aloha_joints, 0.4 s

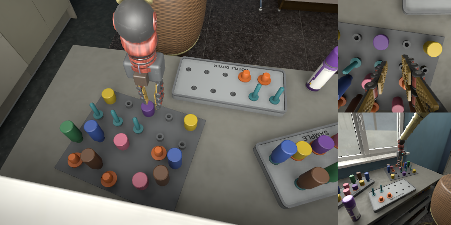R joints -19 24 28 84 1 44 8, 612 199 157, 0 1 -100, -18 98 1, 30. Torso joints 337. Base. Camera 932 406 711, -46 -22 -86, -37 93 -4
[-0.324, 0.417, 0.491, 1.467, 0.013, 0.763, 0.138, 0.23, 0.337, 0.000, 0.000, 0.000]

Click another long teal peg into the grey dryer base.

[-0.241, 0.512, 0.468, 1.369, 0.003, 0.776, 0.020, 0.23, 0.337, 0.000, 0.000, 0.000]
